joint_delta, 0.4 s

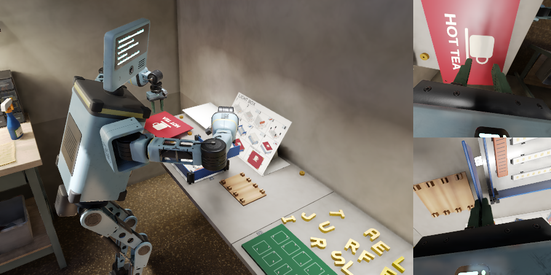R joints 115 50 -88 103 92 -93 53, 499 -265 998, 0 0 -100, 0 100 0, 3. L joints 116 68 -88 121 -86 94 -37, 413 320 1006, 0 0 -100, -100 0 0, 41. Torso joints 444. Base. Camera -250 -1294 1842, 46 73 -51, 85 -53 1

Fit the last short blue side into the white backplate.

R509387504527516497641497 L498500498499499498499500 T501 B500500500
